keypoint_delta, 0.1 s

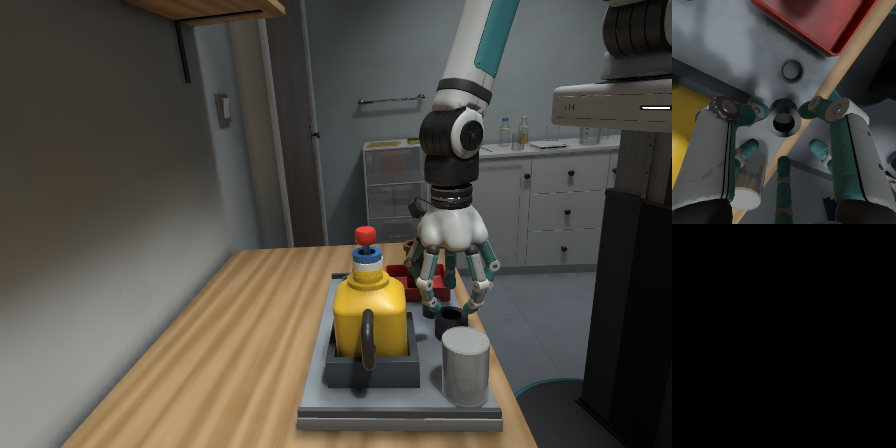R 158 315 575, 0 100 0, 85 0 -53, 68, tips 0 -42 146, 40 -13 146, 24 34 146, -25 34 146, -39 -13 146. Camera 415, -3 30 95, 100 9 0

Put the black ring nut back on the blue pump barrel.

R500504500495500502504500499t500501500i500500500m500500500r500500500l501501500
